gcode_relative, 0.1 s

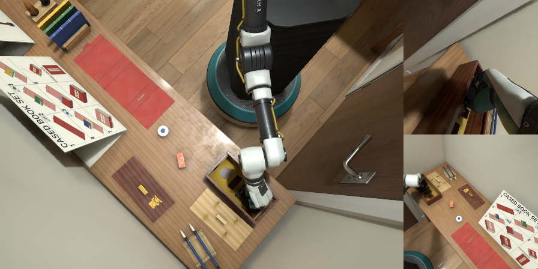R 642 -247 34, 23 -34 -91, 80 60 -2, 21, tips 16 33 123, 16 92 127, 7 45 63, -10 43 56, -22 41 51. Base. Camera 560 -407 1084, -16 2 -99, 16 99 0

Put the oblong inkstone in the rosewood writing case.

G91 G1 X-1.1 Y-0.2 Z-1.0 A0.4 B-0.5 C0.0 S5.5
